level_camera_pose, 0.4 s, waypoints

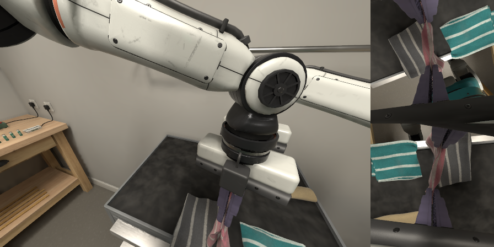R 144 288 227, -7 99 -11, -84 0 54, 4. L 82 285 136, -2 100 -5, 84 -1 -54, 3. Base. Head 15 28. Camera 1400, 0 47 88, 100 0 0
R536572307493599489416500554004 L520571284498600495584499446003 B500500500 E500500

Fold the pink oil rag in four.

R533572305494599487408500539004 L522572280498600493592499461004
